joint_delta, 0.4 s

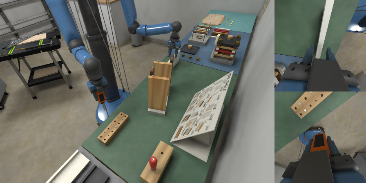R joints -3 17 86 -2 -109 0, 518 -203 976, -11 -4 -99, 3 -100 3, 46. L joints 42 2 99 0 -101 -106, 355 462 934, 0 0 -100, -90 -44 0, 44. Torso joints 832. Base. Camera 1136 -266 1557, -64 31 -70, 49 87 -7

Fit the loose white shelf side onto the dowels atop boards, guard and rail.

R500500502500498500491 L497503395500602503500 B500500500
